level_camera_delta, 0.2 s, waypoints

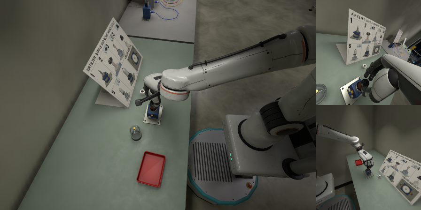R -12 591 391, 0 100 -1, -36 1 93, 32, tips 21 40 177, 34 93 178, 9 93 178, -14 57 94, -30 56 85. Base. Camera 722, 1 85 53, 100 -1 0

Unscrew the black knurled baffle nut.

R499501500501548498501t500500500m500500500r500500500l500500499 B500500500
